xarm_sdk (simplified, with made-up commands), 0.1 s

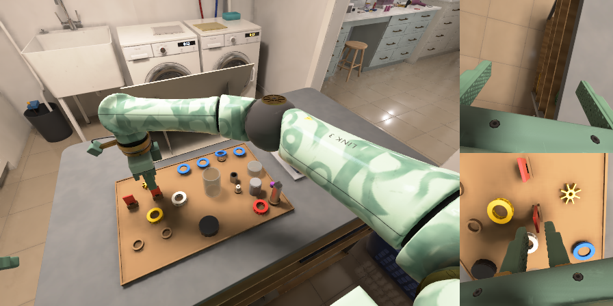R 561 13 89, -1 0 -100, 100 -2 -1, 22. L 476 363 80, 42 0 -91, 0 -100 0, 110. Base. Head -25 44. Camera 162 -35 525, 65 -30 -70, -42 -91 0
right.set_servo_cartesian([561.1, 13.0, 89.1, -179.5, -0.1, 88.9])
right.set_gripper_position(173)
left.set_servo_cartesian([475.7, 363.0, 79.7, -180.0, -25.1, 0.0])
left.set_gripper_position(850)
base.move(0.0, 0.0, 0.0)
head.move(-25.0, 44.0)

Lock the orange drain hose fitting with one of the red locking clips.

right.set_servo_cartesian([561.9, 11.8, 80.5, -180.1, -0.4, 88.4])
left.set_servo_cartesian([475.5, 363.0, 79.8, -180.0, -25.1, 0.0])
base.move(0.1, 0.2, 0.0)
